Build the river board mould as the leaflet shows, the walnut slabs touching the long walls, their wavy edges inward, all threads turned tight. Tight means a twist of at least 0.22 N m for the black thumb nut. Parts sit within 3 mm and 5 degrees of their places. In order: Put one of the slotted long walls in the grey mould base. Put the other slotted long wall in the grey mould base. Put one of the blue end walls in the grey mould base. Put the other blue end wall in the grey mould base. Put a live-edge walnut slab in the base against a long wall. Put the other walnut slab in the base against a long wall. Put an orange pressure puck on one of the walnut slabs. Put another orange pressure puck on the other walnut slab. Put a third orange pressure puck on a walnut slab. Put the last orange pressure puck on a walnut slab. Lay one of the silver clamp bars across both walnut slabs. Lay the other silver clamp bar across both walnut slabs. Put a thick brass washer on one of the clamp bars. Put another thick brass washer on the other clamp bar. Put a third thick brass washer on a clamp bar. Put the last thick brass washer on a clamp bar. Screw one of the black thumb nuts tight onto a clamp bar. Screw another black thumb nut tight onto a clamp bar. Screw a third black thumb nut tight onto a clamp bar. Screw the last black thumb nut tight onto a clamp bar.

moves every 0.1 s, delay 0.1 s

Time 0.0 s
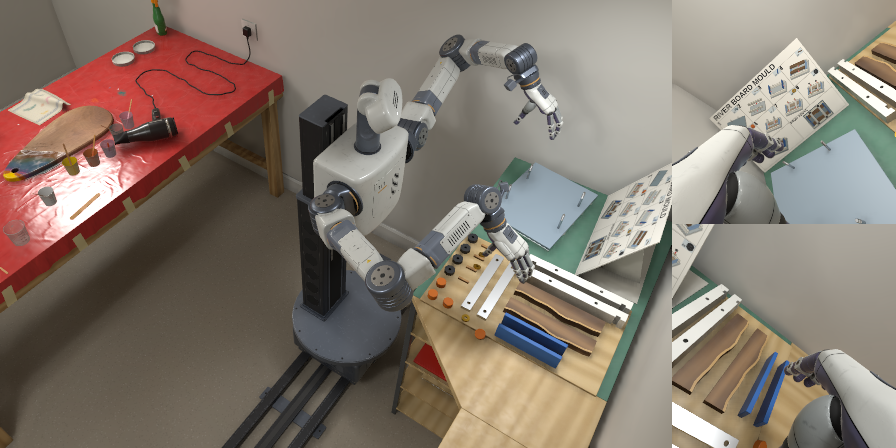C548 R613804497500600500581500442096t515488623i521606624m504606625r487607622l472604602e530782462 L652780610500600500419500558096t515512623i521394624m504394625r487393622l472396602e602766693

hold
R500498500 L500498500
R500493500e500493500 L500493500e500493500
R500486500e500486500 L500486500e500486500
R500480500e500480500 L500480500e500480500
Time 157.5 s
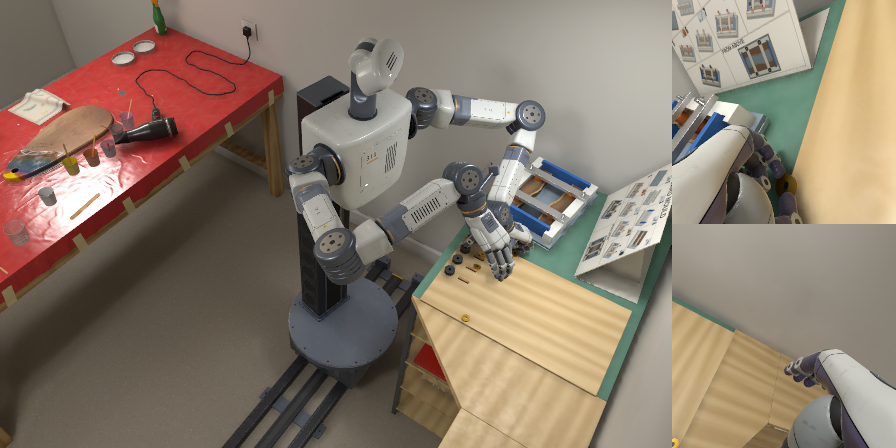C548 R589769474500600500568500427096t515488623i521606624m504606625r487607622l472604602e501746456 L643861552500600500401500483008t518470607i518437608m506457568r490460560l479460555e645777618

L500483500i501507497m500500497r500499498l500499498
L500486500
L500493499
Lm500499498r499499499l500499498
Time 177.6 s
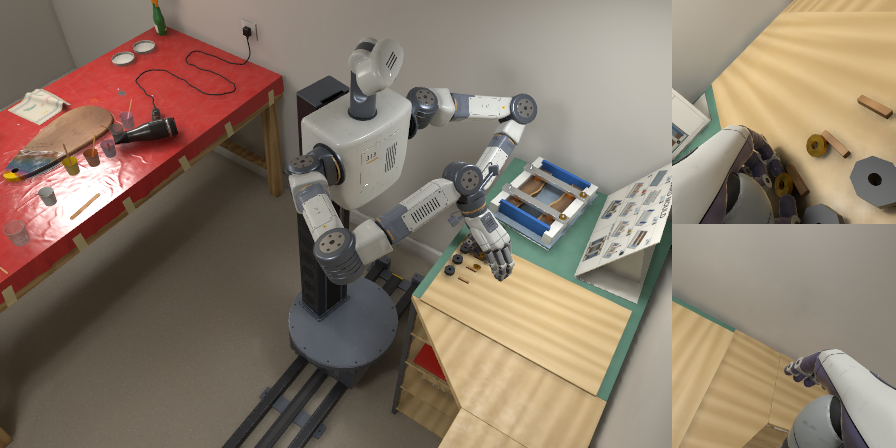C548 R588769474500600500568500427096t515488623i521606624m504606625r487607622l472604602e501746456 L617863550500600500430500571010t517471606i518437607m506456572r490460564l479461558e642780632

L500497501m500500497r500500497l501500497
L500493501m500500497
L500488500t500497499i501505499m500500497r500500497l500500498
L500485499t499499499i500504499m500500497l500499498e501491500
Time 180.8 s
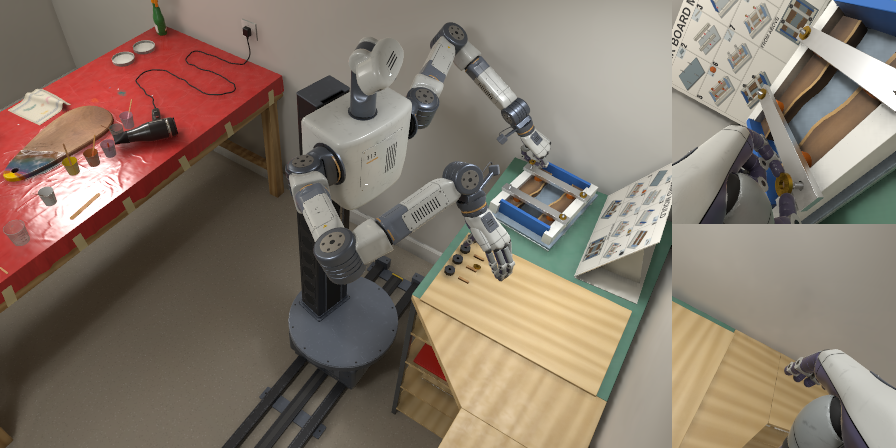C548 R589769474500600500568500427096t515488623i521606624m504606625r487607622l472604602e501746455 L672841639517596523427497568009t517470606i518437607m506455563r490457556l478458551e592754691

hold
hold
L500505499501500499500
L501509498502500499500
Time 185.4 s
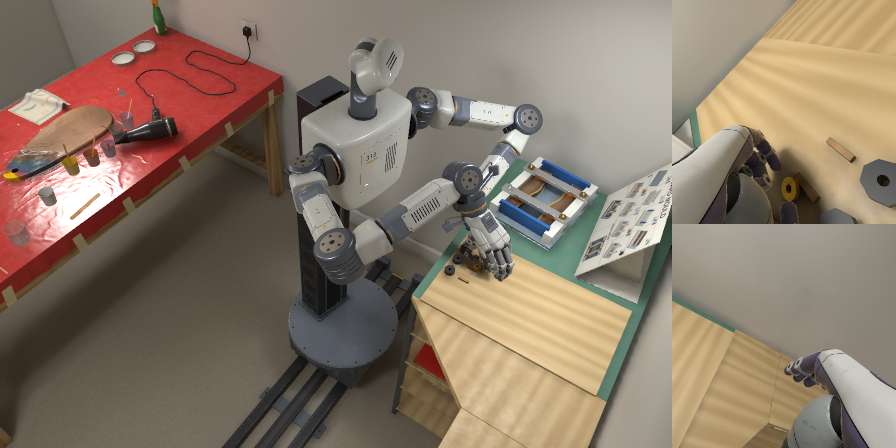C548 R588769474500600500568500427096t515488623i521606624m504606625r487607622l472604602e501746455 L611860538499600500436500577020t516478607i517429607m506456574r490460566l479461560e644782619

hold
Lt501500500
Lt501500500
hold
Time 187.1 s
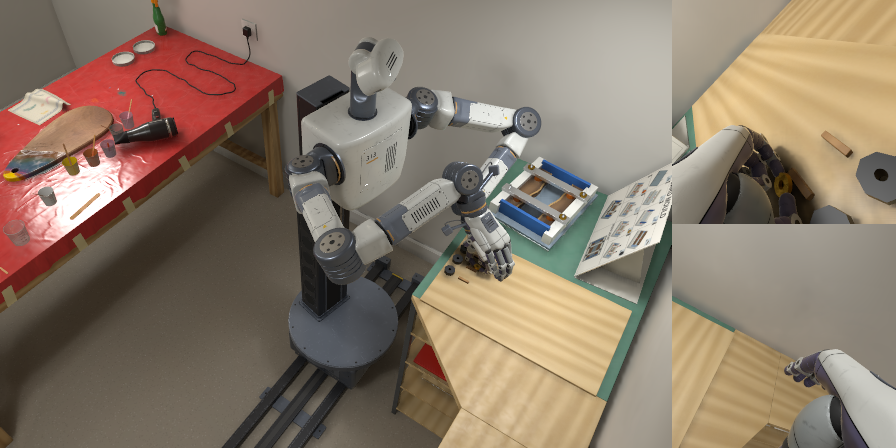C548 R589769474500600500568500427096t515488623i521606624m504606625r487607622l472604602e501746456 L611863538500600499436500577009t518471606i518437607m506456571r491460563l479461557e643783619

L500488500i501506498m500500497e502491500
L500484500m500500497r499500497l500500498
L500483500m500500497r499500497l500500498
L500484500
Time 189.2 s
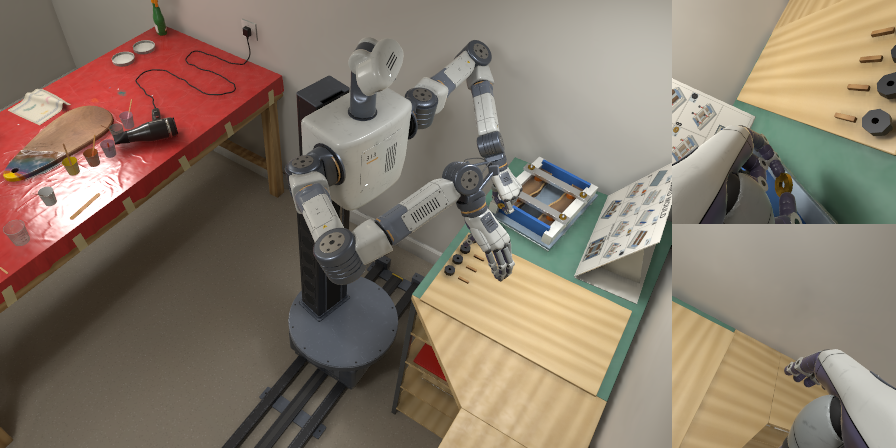C548 R588769474500600500568500427096t515488623i521606624m504606625r487607622l472604602e501746455 L636841587516598507459500591009t518470606i518437608m506455562r490458556l478458551e612764681

L528493554505509495500
L525498549504508496500e473474510
L518506535503505497500
L511511520502503498500
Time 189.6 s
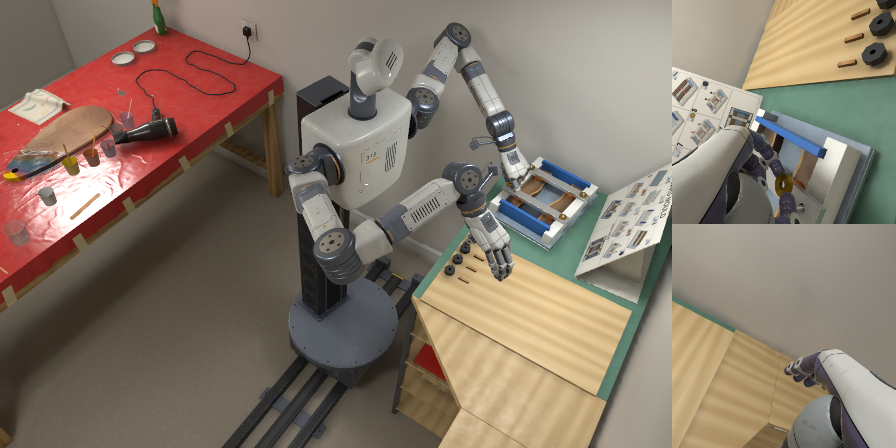C548 R588769474500600500568500427096t515488623i521606624m504606625r487607622l472604602e500746455 L647838609523597510469497595009t518470606i518437608m506455562r490458556l478458551e595754690

L505510509
hold
hold
hold
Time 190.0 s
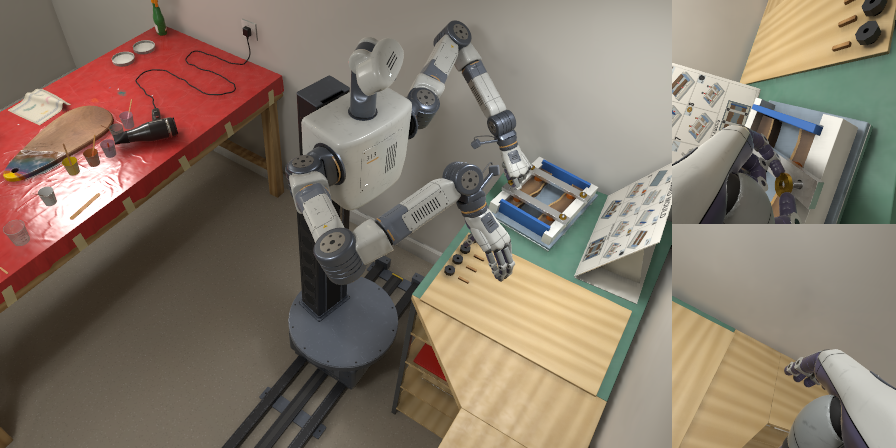C548 R589769474500600500568500427096t515488623i521606624m504606625r487607622l472604602e501746455 L649841612524596511471496596009t518470606i518437608m506455562r490458556l478458551e594752690

hold
L500505499
L500510499500500499500
L500511500
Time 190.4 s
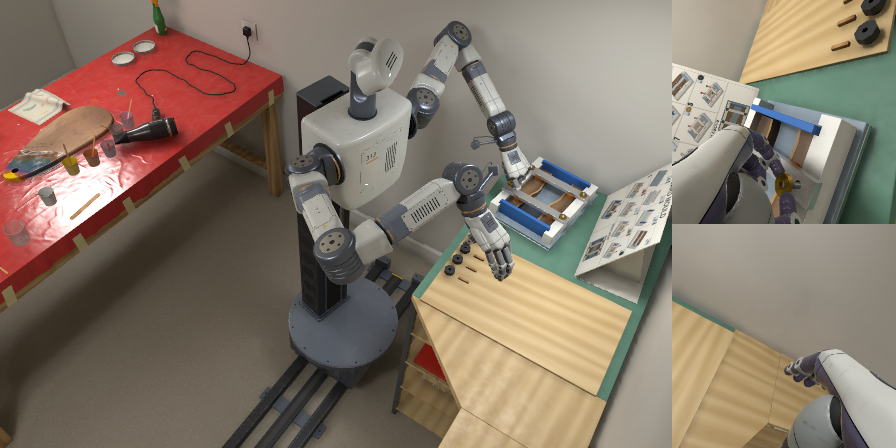C548 R588769474500600500568500427096t515488623i521606624m504606625r487607622l472604602e501746456 L649843612525596511471496596009t518470606i518437608m506455562r490458556l478458551e595752690

L500509500
L500506500
hold
hold
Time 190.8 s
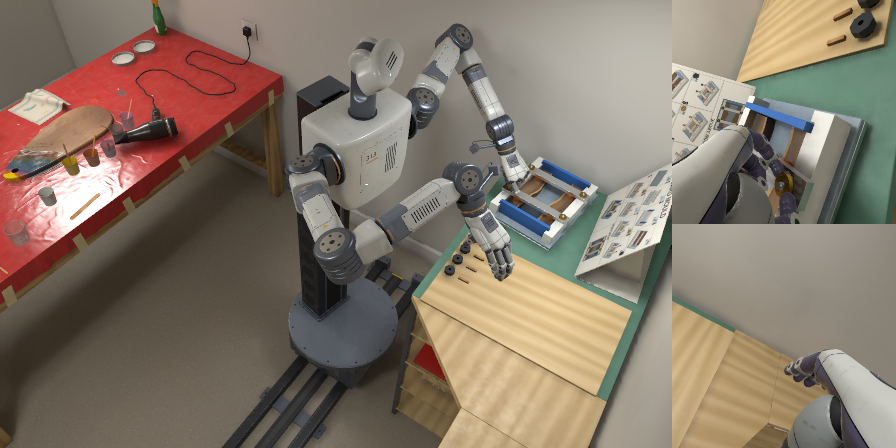C548 R588769474500600500568500427096t515488623i521606624m504606625r487607622l472604602e501746456 L649846612525596511471497596009t518470606i518437607m506455562r490458556l478458551e596754690

L500500500t500497498i500505498r500499500
L500499500t500499499i500502499r500499500
Lt500501500i500499500r500501500
Lt500504500i500497500r500501500
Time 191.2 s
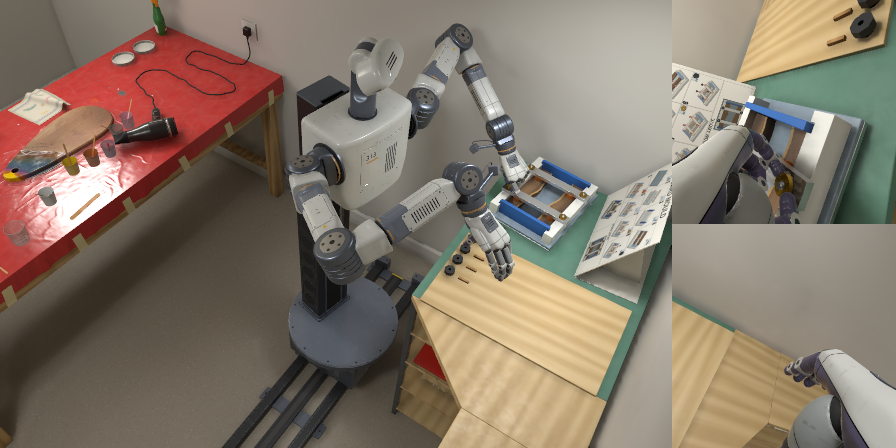C548 R589769474500600500568500427096t515488623i521606624m504606625r487607622l472604602e501746456 L649846612525596511471497596009t518470606i518437608m506455562r490457556l478458551e596754690

L500498500t499506502i500496500
L500497500t499508501i499492500m500501505r500501504l500501501
L500493500t499504500i499494500m500501506l501502505
L500488500m500500507r500501507l500501504
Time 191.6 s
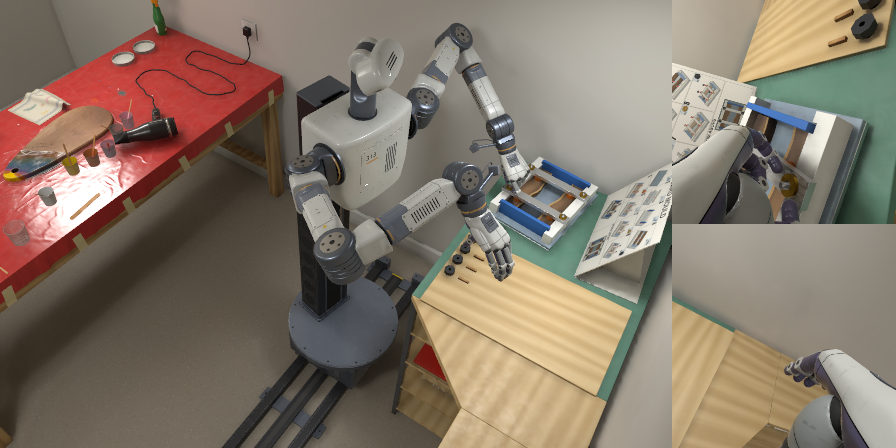C548 R588769474500600500568500427096t515488623i521606624m504606625r487607622l472604602e501746455 L649845612525596511471497596020t517478608i517430608m506456565r491459558l478459552e596754690

L500481500m500500506l500501503
L499477500t500500499m500500505r500500504l500500502e490491503
L500479500e490494503
L500484500m500500502r500500502l500500502
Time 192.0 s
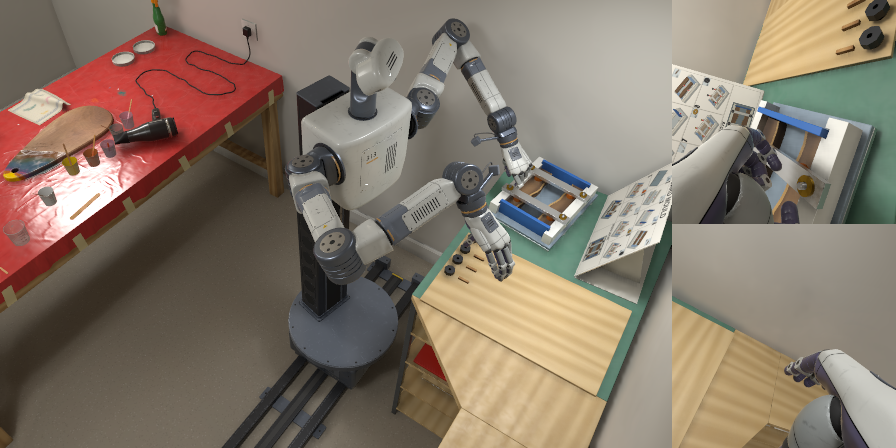C548 R589769474500600500568500427096t515488623i521606624m504606625r487607622l472604602e501746455 L649837612525596511471497596021t517478606i517428608m506456573r491460564l478460556e593750691

L500492500
Ll500500502
Ll501501502
hold
hold
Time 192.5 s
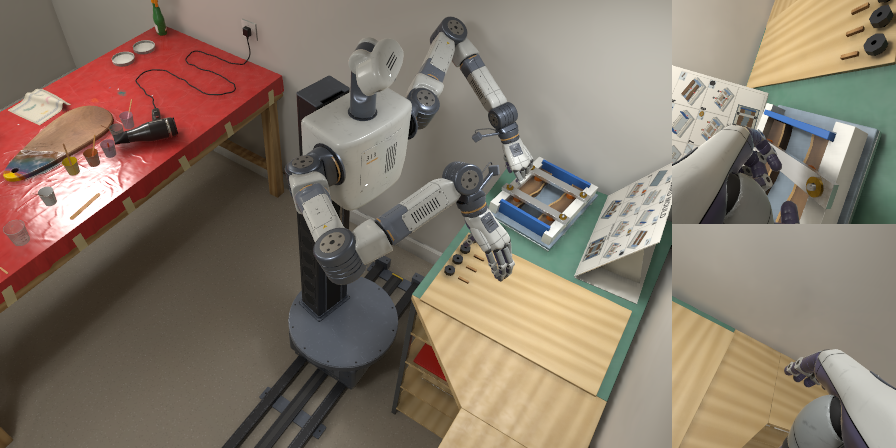C548 R589769474500600500568500427096t515488623i521606624m504606625r487607622l472604602e501746456 L649834612525596511471496596021t517478606i517428608m506456574r491460566l479461559e591749691

Lt500502504i499497506
Lt501510513i498487514
Lt501522517i498475515
Lt501529512i500472508
Lt499523504i501483502
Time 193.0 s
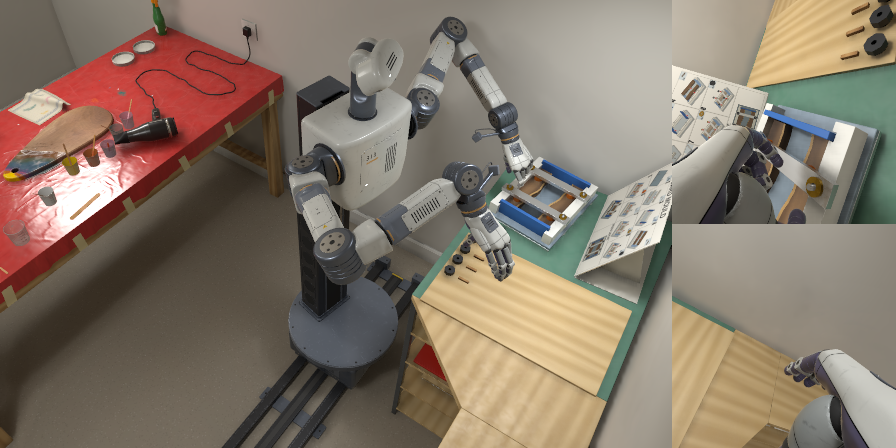C548 R589769474500600500568500427096t515488623i521606624m504606625r487607622l472604602e501746456 L649834612525596511471497596039t518489620i514413622m506456574r491460566l479461560e591749691

Lt497512499i501493499
hold
hold
L495501494501505502500t500494501i500505501
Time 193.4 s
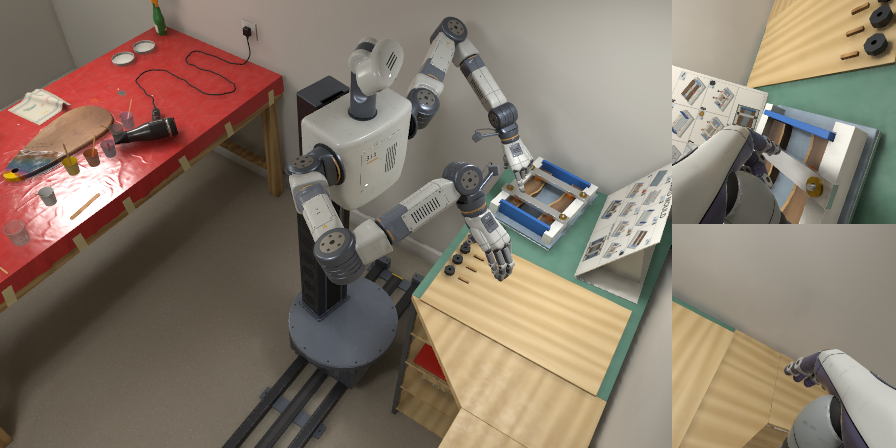C548 R588769474500600500568500427096t515488623i521606624m504606625r487607622l472604602e501746456 L649834612525596511471497596070t516511623i515397625m506456574r491460566l479461560e591749691

L489503487502511503500t500489501i500512500
L481505477503518506500t500486501i500510500
L475507468503525508500t500488500i500506499
L470508462503530509500t500489500i500509499e534516485
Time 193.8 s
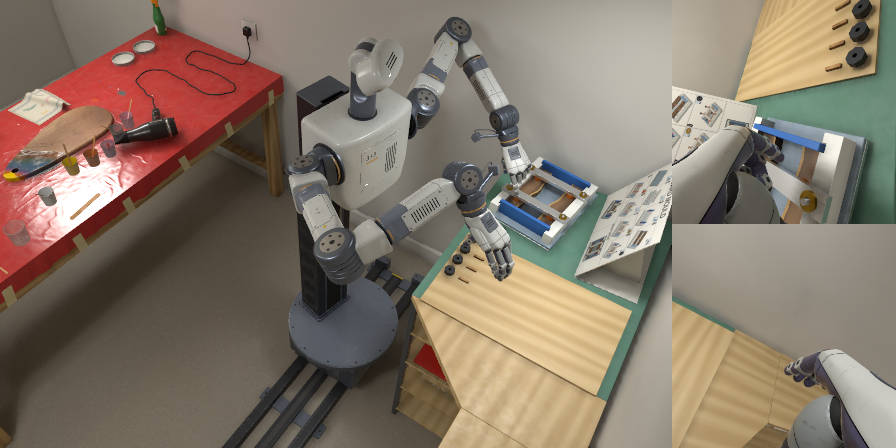C548 R588769474500600500568500427096t515488623i521606624m504606625r487607622l472604602e501746456 L645835607523597510485493599053t515501625i515410626m506456574r491460566l479461560e596749689

L468509460503531509500t500488500i500511500
L467508460502532509500t500489500i500511500
L467509460502533509500t500496500i500503500
L468508460501532508500t500499500i500503500
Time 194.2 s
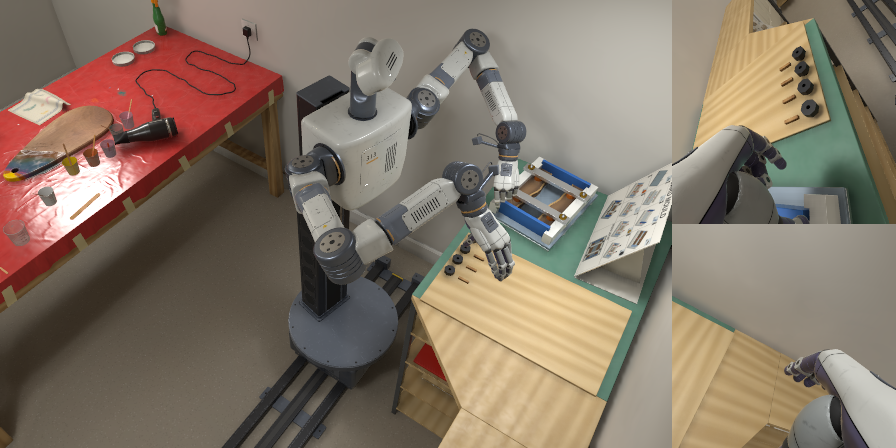C548 R588769474500600500568500427096t515488623i521606624m504606625r487607622l472604602e501746456 L631838591514599506529490595033t515486625i515421626m506456574r491460566l479461560e611756681

L467509459500532508500t500498500
L469510461499531507500t500498500i500504500
L472512465499529507500t500498500i500501500
L478512473499522505500
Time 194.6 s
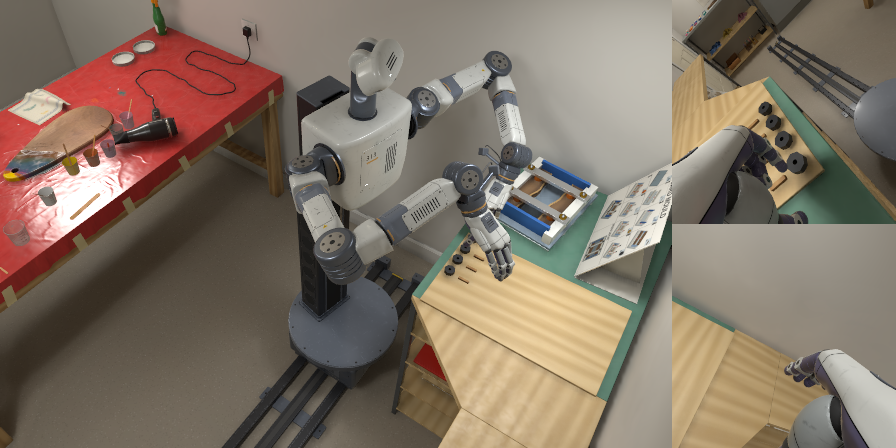C548 R589769474500600500568500427096t515488623i521606624m504606625r487607622l472604602e501746456 L618842574505600502570495572029t515484625i515424626m506456574r491460566l479461560e628767665

L485512482499515503500
L492508492
hold
L500500500499500500500
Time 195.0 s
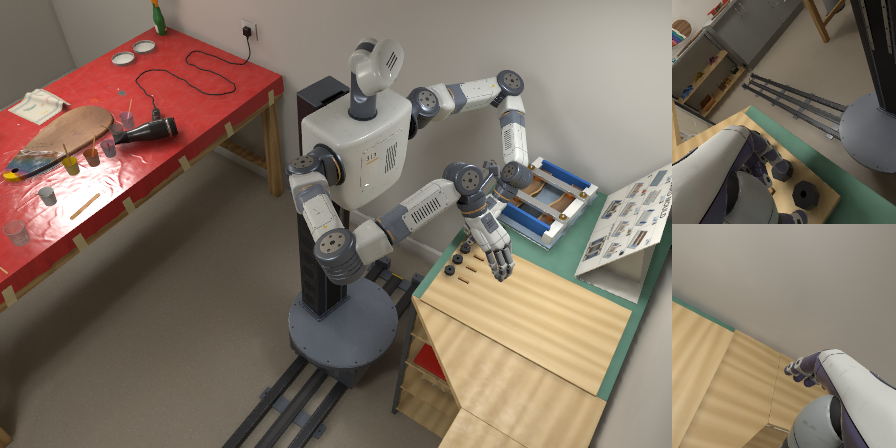C548 R589769474500600500568500427096t515488623i521606624m504606625r487607622l472604602e501746456 L611847565500600501585499553028t515483625i515424626m506456574r491460566l479461560e635774653

hold
hold
L501509500
L501519501500500501500e502503495
